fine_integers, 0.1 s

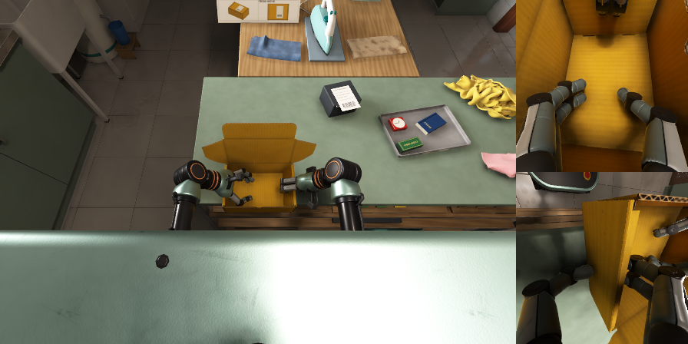R 379 -109 879, 12 48 -87, -7 88 47, 21, tips 0 -20 129, 12 19 130, -12 18 130. L 382 33 873, 11 -65 -75, -99 -2 -12, 45, tips 0 31 145, 12 -30 146, -12 -31 147. Base. Head 0 66. Camera 108 -1 1628, 41 0 -91, 0 -100 0
37867,-10854,87895,-599,29160,7394,2099,0,-2001,12916,1152,1863,13013,-1152,1752,12987,38230,3295,87276,18250,-18661,8115,4467,0,3117,14532,1151,-3040,14614,-1152,-3078,14691,0,0,0,17,11504

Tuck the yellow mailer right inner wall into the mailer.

37991,-10923,88334,-575,29039,7832,520,0,-158,11814,1151,409,12307,-1152,97,12236,37980,3247,86141,18045,-18696,8333,4999,0,3629,14668,1152,-3094,14603,-1151,-3014,14638,4,1,-1,45,11497
